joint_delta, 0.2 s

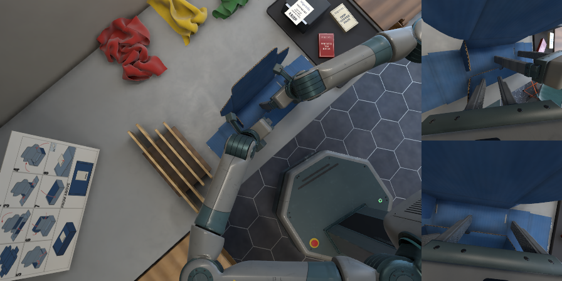R joints 79 2 -92 87 67 -84 74, 607 120 777, 21 4 -98, 20 -98 0, 114. L joints 78 64 -93 117 96 -51 56, 530 225 808, 10 -53 -84, 13 -83 54, 35. Torso joints 619. Base. Camera 491 465 1858, 9 -6 -99, -52 -85 0

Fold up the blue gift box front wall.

R488496485489491509488501 L514541506583488484609507 T499 B500500500
